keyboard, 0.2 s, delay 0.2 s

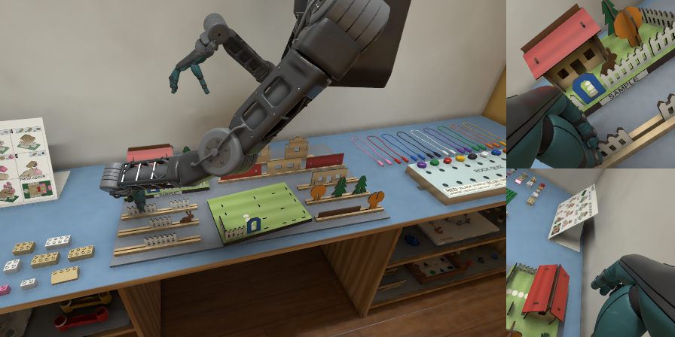R -220 348 991, 0 100 0, -100 0 9, 96, tips 15 -12 123, 21 106 124, 4 106 125, -13 107 122. L -371 651 721, -1 100 -1, 23 0 -97, 0, tips 16 -41 124, 21 -56 125, 5 -56 124, -10 -40 67. Base. Camera 705, 0 57 82, 100 0 0

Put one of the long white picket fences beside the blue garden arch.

L> d20 r17 s3
